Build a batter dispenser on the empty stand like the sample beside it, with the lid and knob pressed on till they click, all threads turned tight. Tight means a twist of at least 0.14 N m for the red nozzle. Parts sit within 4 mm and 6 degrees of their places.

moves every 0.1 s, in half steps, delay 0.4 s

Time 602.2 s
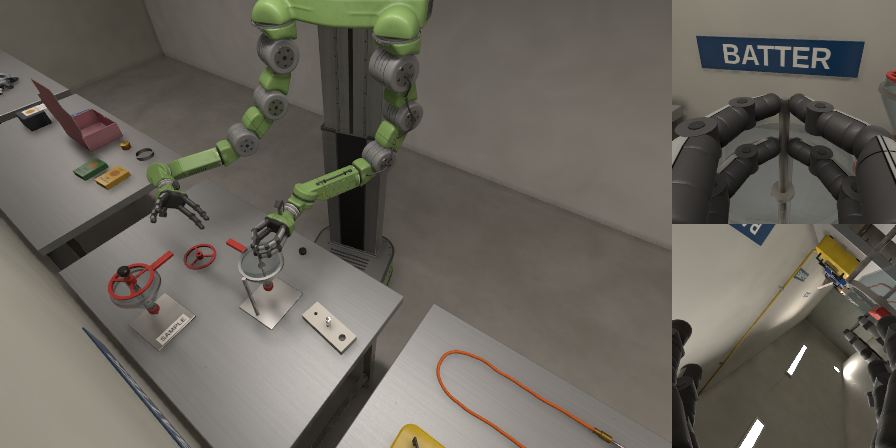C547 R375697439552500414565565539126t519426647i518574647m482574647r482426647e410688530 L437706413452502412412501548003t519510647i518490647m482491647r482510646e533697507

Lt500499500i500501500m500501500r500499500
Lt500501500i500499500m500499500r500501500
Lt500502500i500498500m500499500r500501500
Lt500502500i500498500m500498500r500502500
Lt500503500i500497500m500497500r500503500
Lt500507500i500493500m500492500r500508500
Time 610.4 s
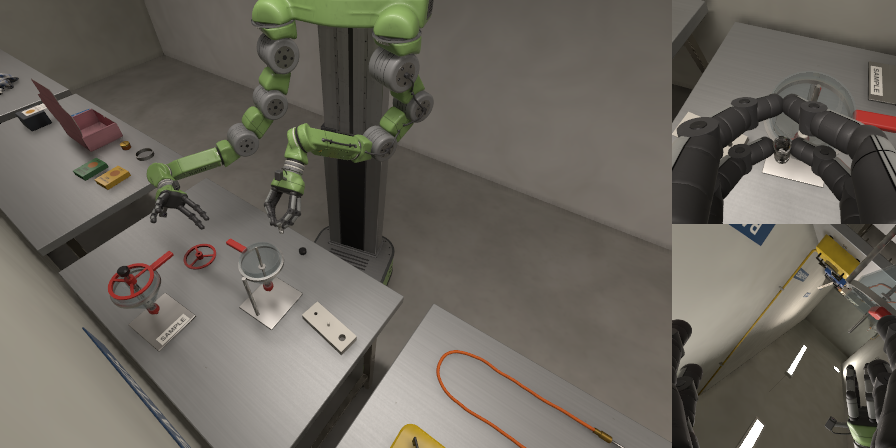C547 R375697439552500414565565539126t519426647i518574647m482574647r482426647e410688530 L450689424468561428409501542000t519505646i518492646m482486646r482512646e531682506

hold
hold
hold
hold
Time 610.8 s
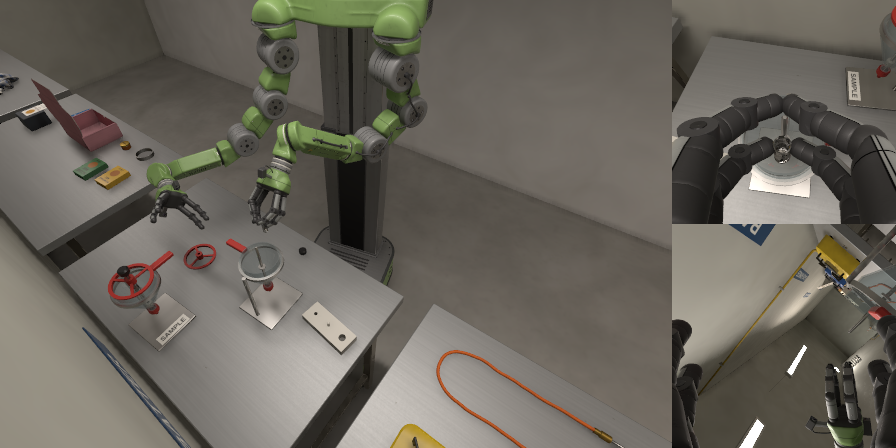C547 R375697439551500414565565539126t519426647i518574647m482574647r482426647e410688530 L441684421462562431413501549000t519505646i518492646m482486646r482512646e524679501

L492502487
L485504472498500502500
L479506462
L479506462
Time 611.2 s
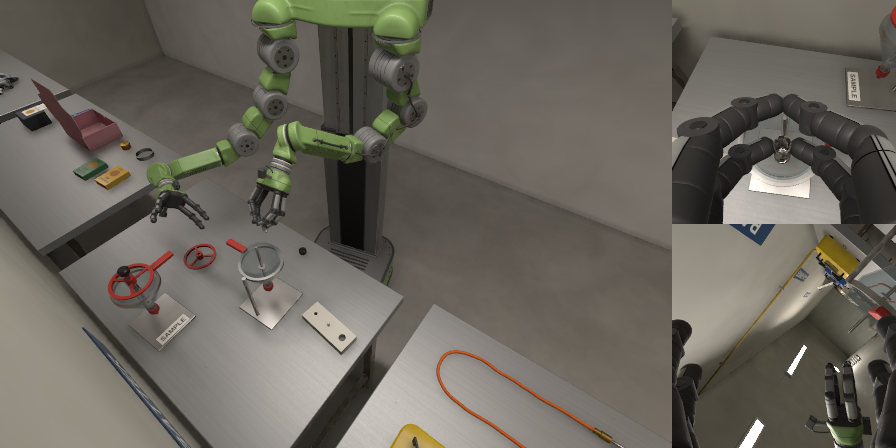C547 R375697439552500414565565539126t519426647i518574647m482574647r482426647e410688530 L441684421462561431413501549000t519505646i518492646m482486646r482512646e524679501

L484506470
L489508479498500502500
L495510489
L499512494
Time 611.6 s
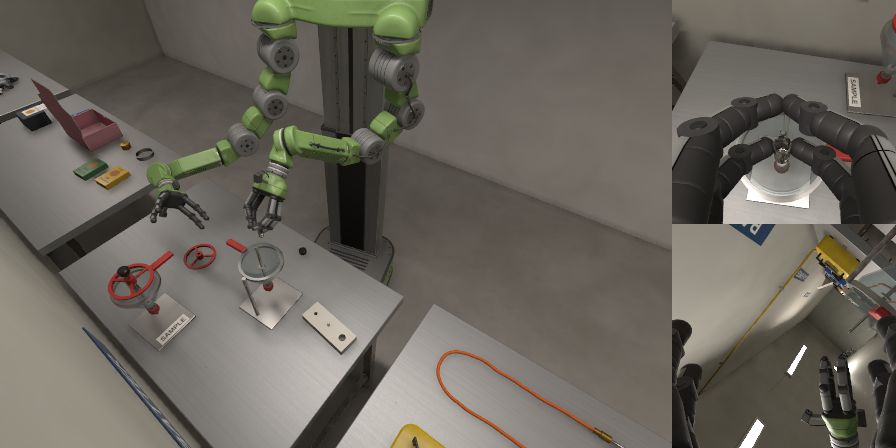C547 R375697439552500414565565539126t519426647i518574647m482574647r482426647e410688530 L438685416461561431413500549000t519505646i518492646m482486646r482512646e521679498

L502514498
L502516500
L502518502
L502520502
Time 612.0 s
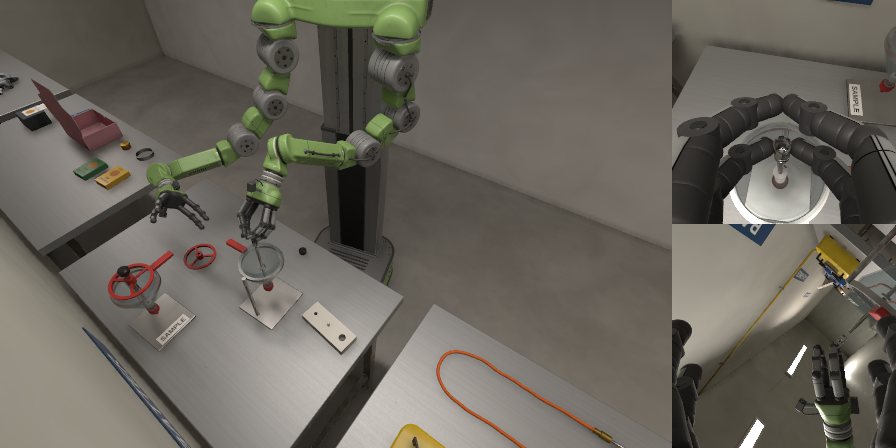C547 R375697439552500414565565539126t519426647i518574647m482574647r482426647e410688530 L435688410461560430413500549000t519505646i518492646m482486646r482512646e518679496

L504526502
L504530502
L504536502
L502540502
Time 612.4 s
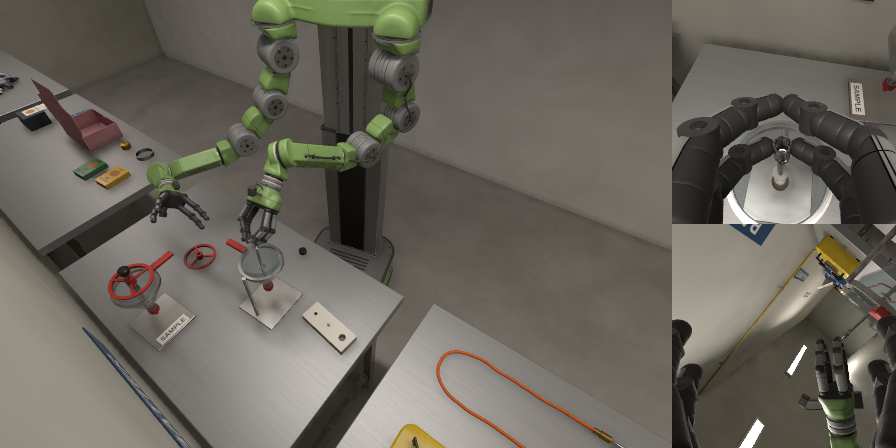C547 R375697439552500414565565539126t519426647i518574647m482574647r482426647e410688530 L435691410461560430413500549000t519505646i518492646m482486646r482512646e518680496

L502544502
L502544502
L502540502
L502534502
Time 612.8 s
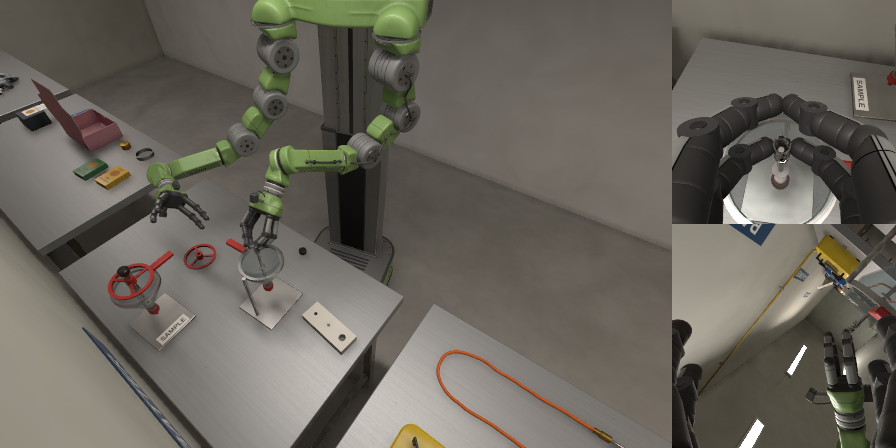C547 R375697439552500414565565539126t519426647i518574647m482574647r482426647e410688530 L435697410461560430413500549000t519505646i518492646m482486646r482512646e520682497

L502526502
L502518502
L504512502
L504508502
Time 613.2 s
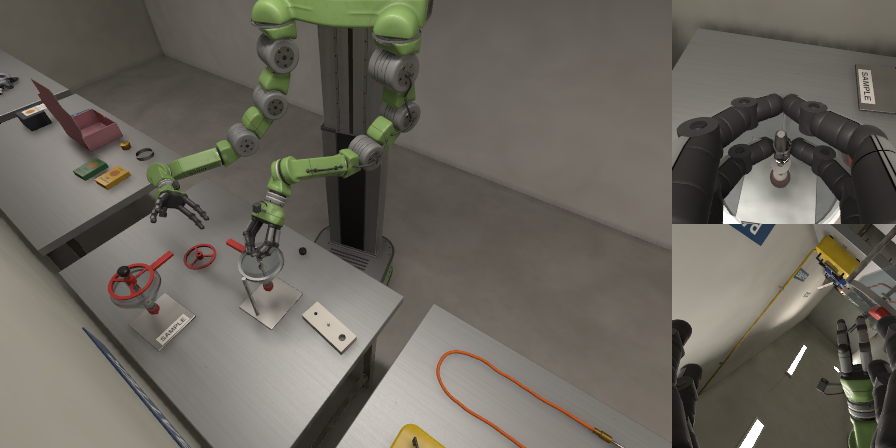C547 R375697439552500414565565539126t519426647i518574647m482574647r482426647e410688530 L435707410461560430413500549000t519505646i518492646m482486646r482512646e521685498

hold
hold
hold
Lt500499500i500502499m500504499r500496499
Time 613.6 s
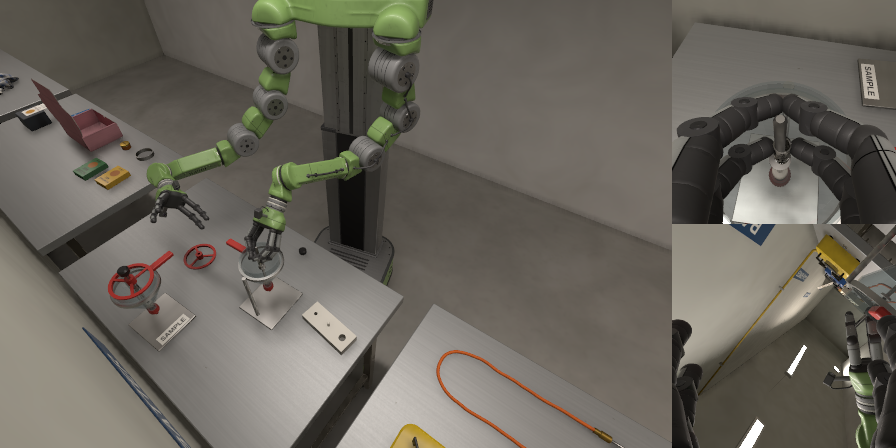C547 R375697439552500414565565539126t519426647i518574647m482574647r482426647e410688530 L435711410461560430413500549000t519505646i518492646m482486646r482512646e522686498

Lt500506500i500496500m500500499r500501499
Lt500513501i500489501m500495500r500506500
Lt500515500i500487501m500494500r500508500
Lt500510500
Lt500504500i500496500
hold
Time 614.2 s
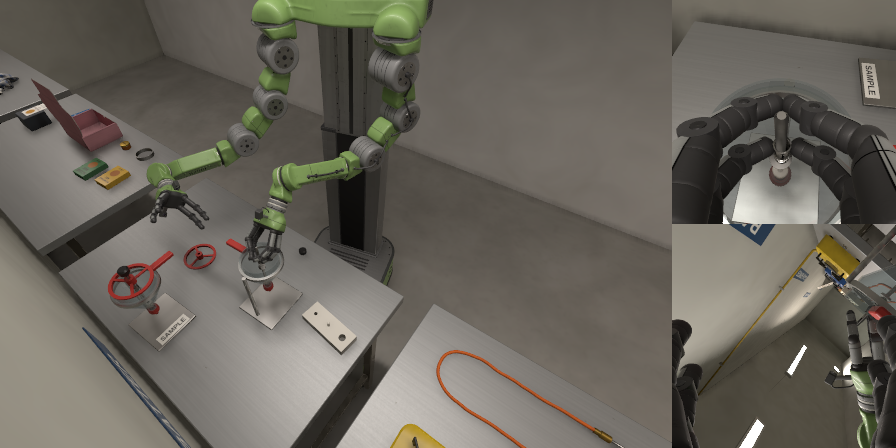C547 R375697439552500414565565539126t519426647i518574647m482574647r482426647e410688530 L435712410461560430413500549000t519507646i518492646m482485647r482513646e522686498

hold
hold
hold
R504464502487498493500 L505464505
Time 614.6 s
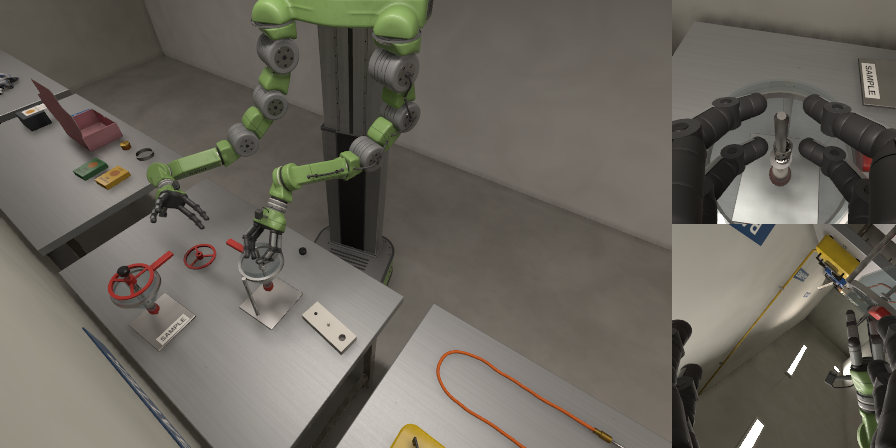C547 R375697439552500414565565539126t519426647i518574647m482574647r482426647e410688530 L435712410461560430413500549025t519521647i518480647m482480647r482521647e522686498

R506430503472498485500 L512434513500498500500
R505410505464498482500 L537424526500496500500
R503406510461498480500 L565438535500492500500t500503500i500497500m500497500r500503500
R502404516459496481500 L587460540498488500500t500508500i500491500m500491500r500508500
R499408522459496479500 L598480541498486500500t500513500i500486500m500486500r500514500
R493410527461496478500 L603496538498484500500t500516500i500483500m500483500r500517500
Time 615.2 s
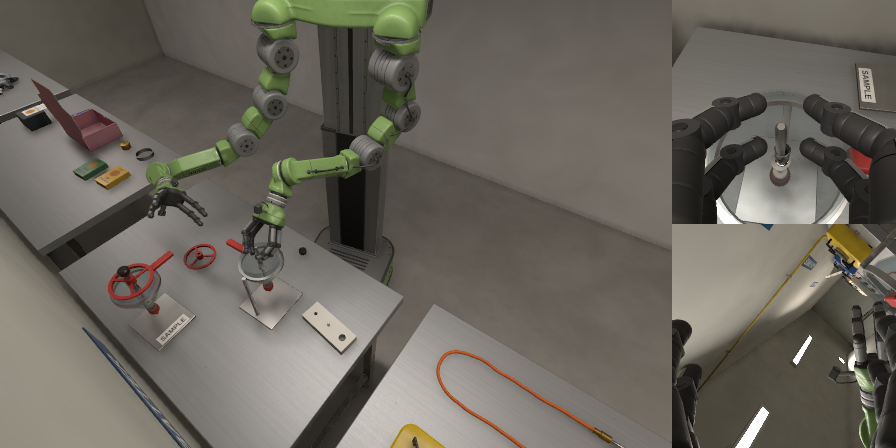C547 R375690439552490415568565534126t519426647i518574647m482574647r482426647e410688529 L435705411461560430412500548025t519521647i518480647m482480647r482521647e522685498

R489414529461498476500 L607500532500484500500t500517500i500482500m500482500r500518500
R486418536461498476500 L607502517498480500500t500514500i500486500m500486500r500514500
R483422540461498476500e502502498 L607502499498478500500t500508500r500509500e549492540
R479428547461498478500 L595506466498474498500e521494522
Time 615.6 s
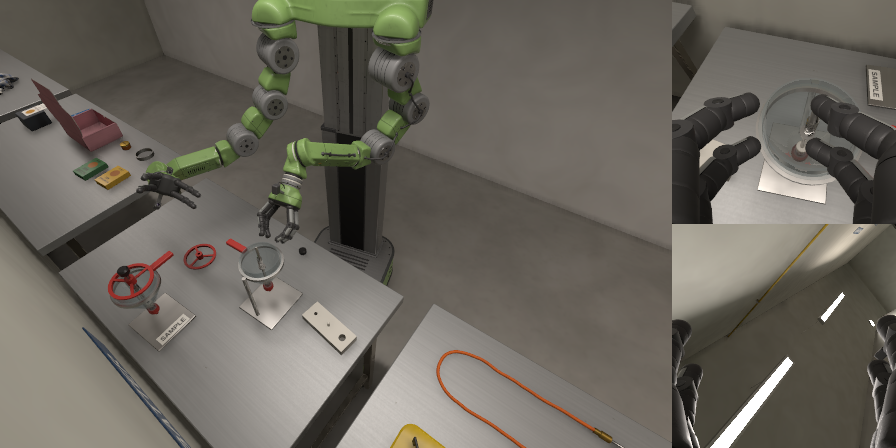C547 R375670442550461423576562518126t519426647i518574647m482574647r482426647e410687528 L451696419466559427409500542040t519529647i518472647m482472647r482528647e533685506

R476434549461498478500 L577514440498474498500
R472440552461496476500 L555542435498476500500m500499500
R470444556461496476500 L536574445498478500500
R469450558461498476500 L522598463498482500500i500499500
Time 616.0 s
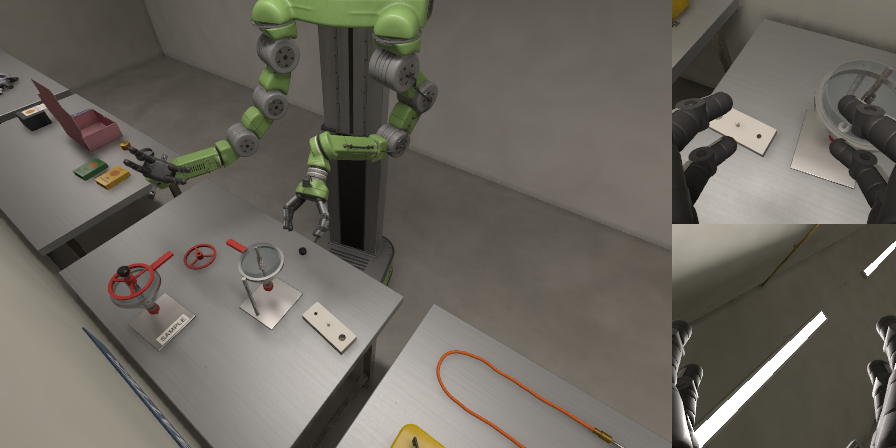C547 R371653449543434438585553504126t519426647i518574647m482574647r482426647e410687528 L473696422475558423405499530076t519547647i518454647m482454647r482546647e546685516

R467456562461498476500 L514606480498486500500
R465462565461498476500 L509608493498490500500
R464466567461498476500 L504606500498492500500
R461474565463498476500 L502594502498494500500
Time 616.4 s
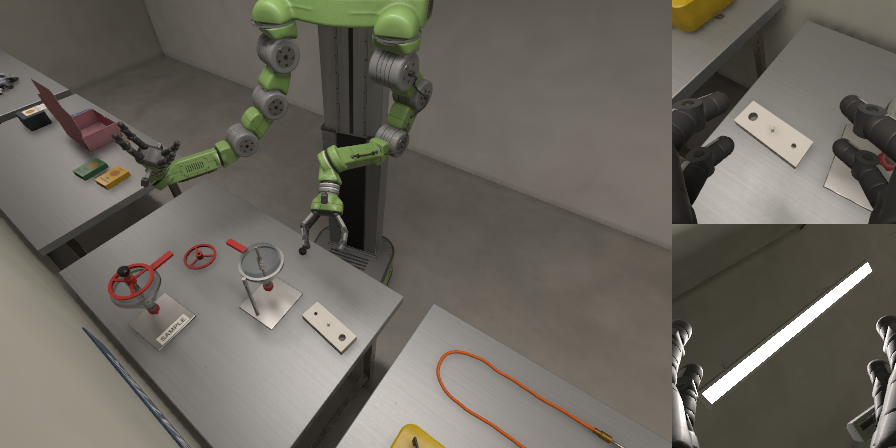C547 R365639461532414460592538493126t519426647i518574647m482574647r482426647e410687527 L485704410488558419401500514078t519547647i518453647m482453647r482547647e544686515

R459482565463496476500 L500576502500494500500
R458492566463496476500 L502544500
R458498566461496475500
R457504564463498474500
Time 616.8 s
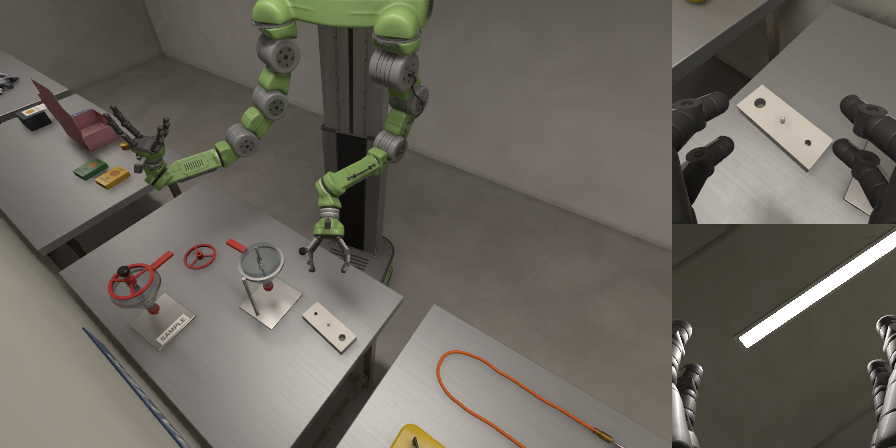C547 R356631475518403486597520486126t519426647i518574647m482574647r482426647e410686526 L487726407495557418400500506078t519547647i518453647m482453647r482547647e543692514

R459510563463498474500
R459516561463498474500
R457522560463496474500
R458530555465496474500
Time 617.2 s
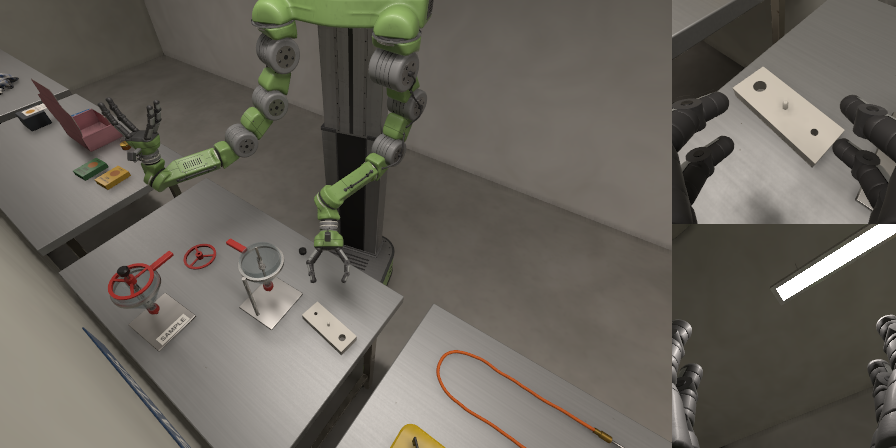C547 R346629489501401512599499486126t519426647i518574647m482574647r482426647e410686525 L487737407497557418400500503078t519547647i518453647m482453647r482547647e542694513

R460536551465496474500
R462542549462496472500
R463546547462498472500
R465554541464498472500
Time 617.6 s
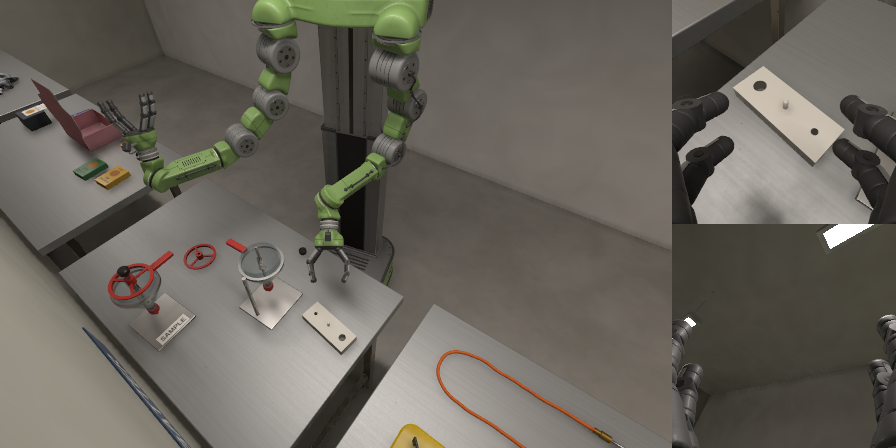C547 R337633502483409537597478490126t519426647i518574647m482574647r482426647e410685523 L487737407497557418400500503078t519547647i518453647m482453647r482547647e542694513

R468560536465496474500
R472564532465496474500
R473566525464496472500
R476570521464496472500
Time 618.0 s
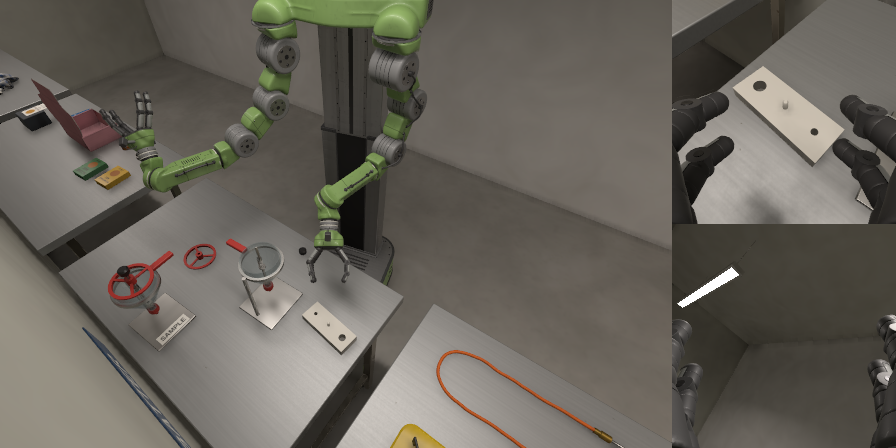C547 R327642513467426558591459501126t519426647i518574647m482574647r482426647e411684523 L487737407497557418400500503078t519547647i518453647m482453647r482547647e542694513

R480572517464496472500
R483574512466496472500
R487576506466496472500
R492580499466496472500
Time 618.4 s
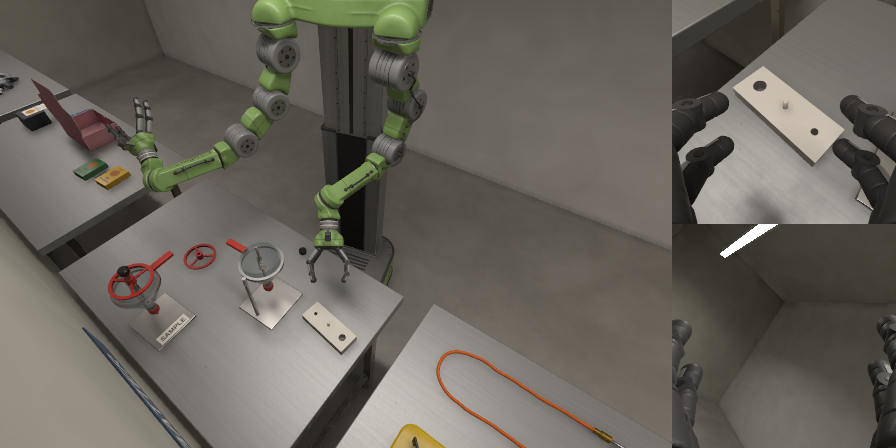C547 R320657520453450573582445515126t519426647i518574647m482574647r482426647e411684521 L487737407497557418400500503078t519547647i518453647m482453647r482547647e542694513

R495582495464496470500
R501582488466496470500
R504580483466494472500
R509580477466494472500
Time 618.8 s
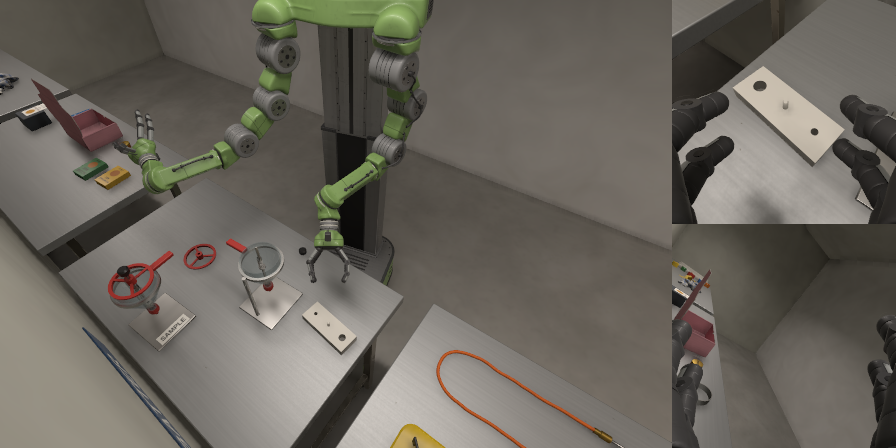C547 R315673523444479580569435531126t519426647i518574647m482574647r482426647e411683521 L487737407497557418400500503078t519547647i518453647m482453647r482547647e542694513

R513578472466496470500
R518576468466496470500
R522574463466494470500
R527572458466494470500
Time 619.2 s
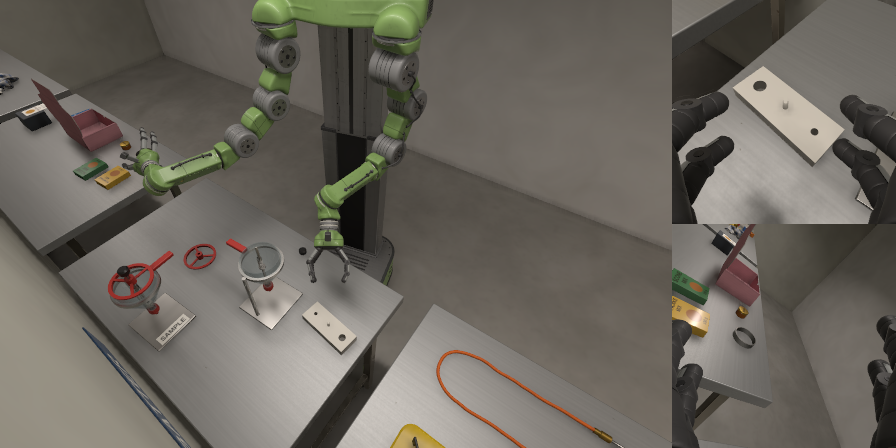C547 R315692520440510580554432549126t519426647i518574647m482574647r482426647e412683520 L487737407497557418400500503078t519547647i518453647m482453647r482547647e542694513

R531570454466494470500
R534566450466496470500
R540562447466496470500
R543556442466494470500
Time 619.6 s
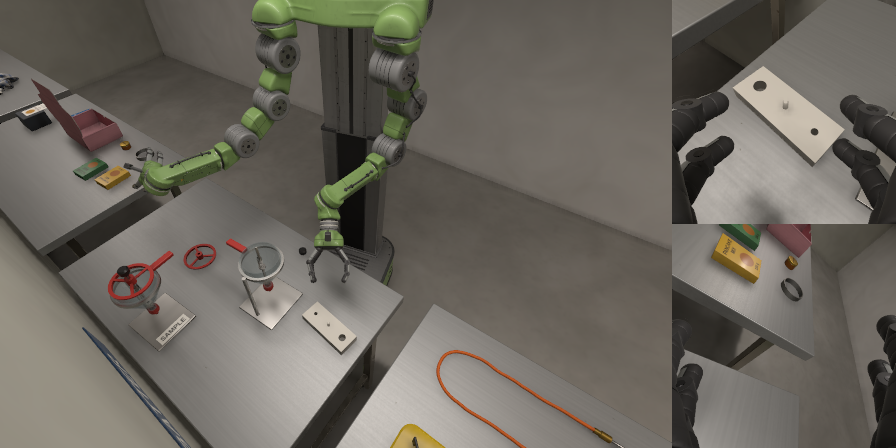C547 R318710513443540572538436567126t519426647i518574647m482574647r482426647e412682519 L487737407497557418400500503078t519547647i518453647m482453647r482547647e542694513

R547552440468494470500
R553546435468494470500
R556542433468494470500
R558536433466494470500
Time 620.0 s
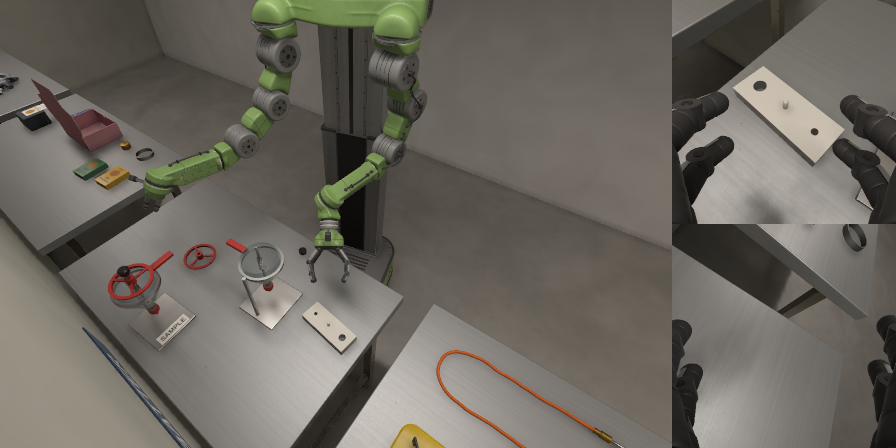C547 R325725502452567557523447582126t519426647i518574647m482574647r482426647e412682518 L487737407497557418400500503078t519547647i518453647m482453647r482547647e542694513

R560534432466494470500
R564530430468494470500
R566528430468494470500
R563524434470494471500
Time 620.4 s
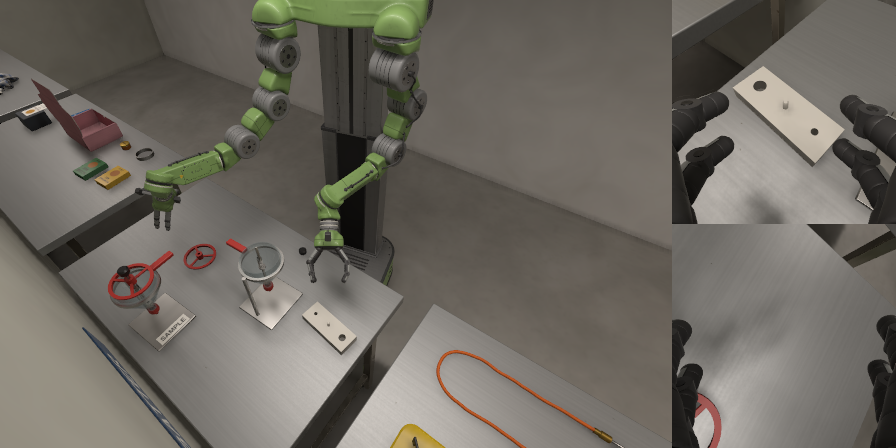C547 R335736488467586538510463592126t519426647i518574647m482574647r482426647e413682517 L487737407497557418400500503078t519547647i518453647m482453647r482547647e542694513

R558522443475494475500
R541524459481496480500
R525528477486498488500
R513520490
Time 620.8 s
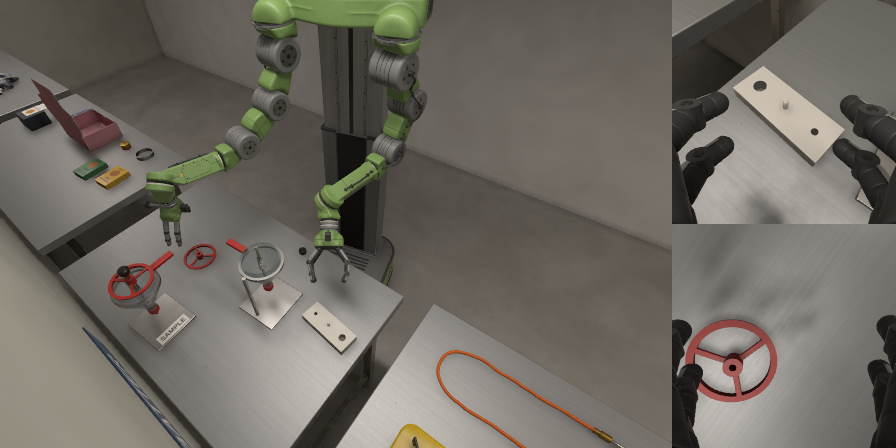C547 R348743472486598516500484599126t519426647i518574647m482574647r482426647e413682516 L487737407497557418400500503078t519547647i518453647m482453647r482547647e542694513

hold
R502498502
hold
R502502502
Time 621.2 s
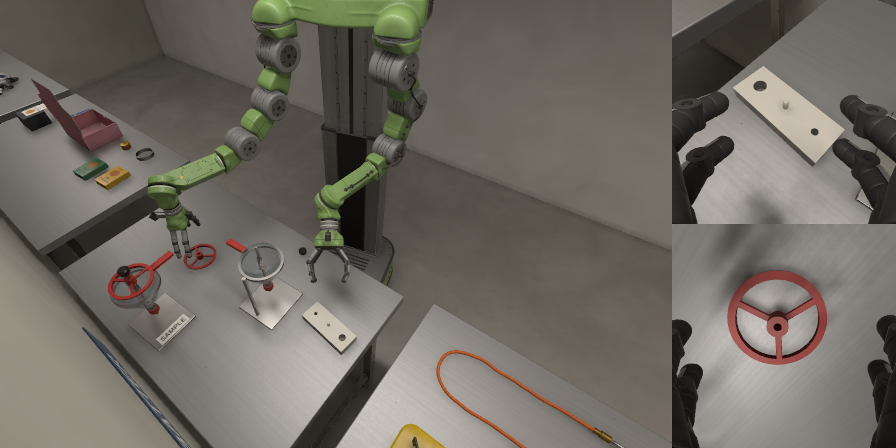C547 R358749462500600502496498600126t519426647i518574647m482574647r482426647e413683515 L487737407497557418400500503078t519547647i518453647m482453647r482547647e542694513

R506524501
R512550501
R512564499498500500500
R508562499
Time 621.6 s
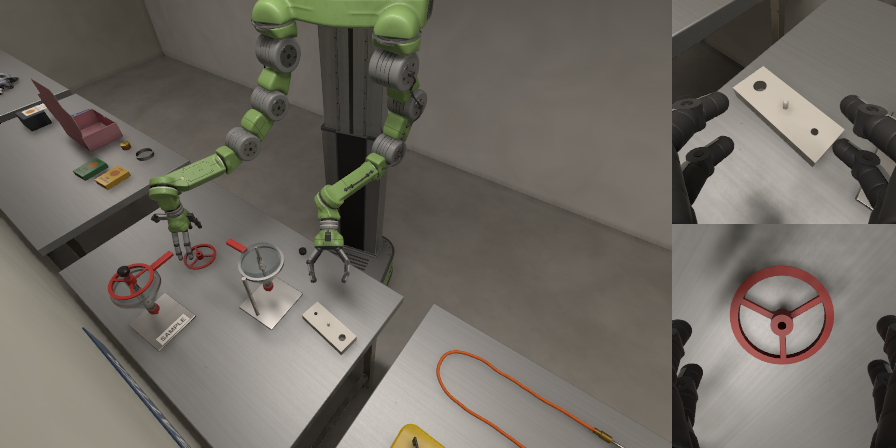C547 R358750462500600500495500600126t519426647i518574647m482574647r482426647e413683515 L487737407497557418400500503078t519547647i518453647m482453647r482547647e542694513

R506554501
R504544502
R502534502
R502524502
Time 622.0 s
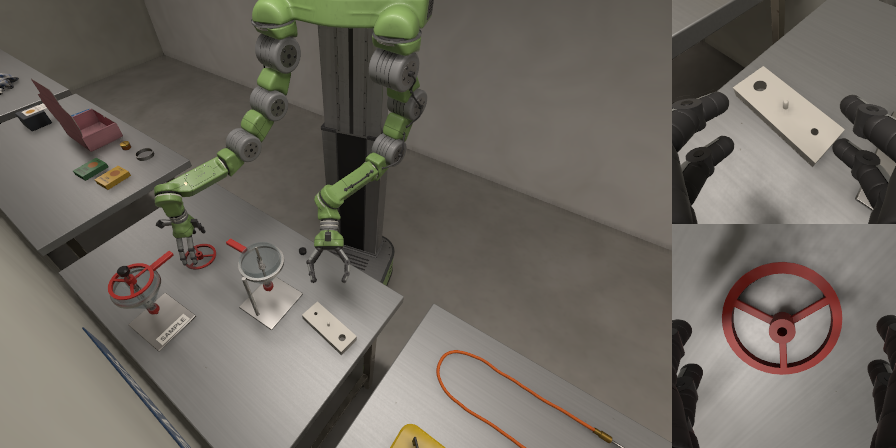C547 R360758461500600500496500600126t519426647i518574647m482574647r482426647e414684515 L487737407497557418400500503078t519547647i518453647m482453647r482547647e542694513

R502512502
R502504502
hold
hold
